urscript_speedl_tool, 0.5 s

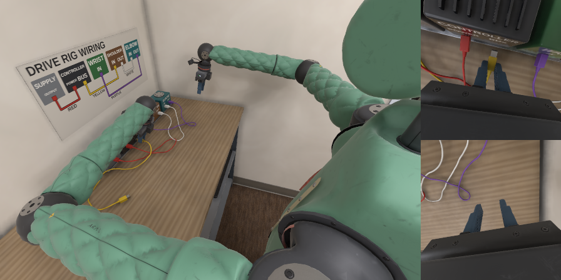R -56 495 1046, -17 98 5, 30 0 95, 36. L -340 615 753, -33 94 10, 30 0 95, 15. Base. Camera 1485, 0 64 77, 100 0 0

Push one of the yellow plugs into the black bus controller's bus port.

speedl(in_tool([0.000, 0.000, 0.000, 0.00, 0.00, 0.00]), a=5) # right
rq_move(172) # right
speedl(in_tool([0.020, 0.000, 0.007, 0.00, 0.00, 0.00]), a=5) # left
rq_move(255) # left
set_base([0.000, 0.000, 0.000])
